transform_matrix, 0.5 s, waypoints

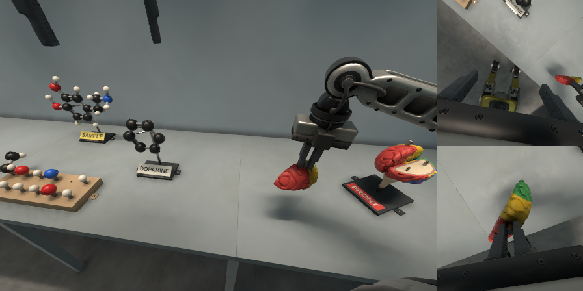R 321 -349 207, 1 0 -100, -65 -76 -1, 12. L 403 16 481, 0 0 -100, 0 -100 0, 110. Base. Camera 121 -31 486, 75 -29 -60, -36 -93 0
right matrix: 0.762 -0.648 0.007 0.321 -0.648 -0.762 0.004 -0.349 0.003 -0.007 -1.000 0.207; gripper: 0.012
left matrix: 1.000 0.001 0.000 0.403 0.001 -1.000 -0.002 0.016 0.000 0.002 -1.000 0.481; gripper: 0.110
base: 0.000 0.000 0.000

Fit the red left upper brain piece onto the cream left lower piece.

right matrix: 0.616 -0.788 0.006 0.233 -0.788 -0.616 0.002 -0.526 0.002 -0.006 -1.000 0.241; gripper: 0.000
left matrix: 1.000 0.001 0.001 0.403 0.001 -1.000 -0.001 0.016 0.001 0.001 -1.000 0.481
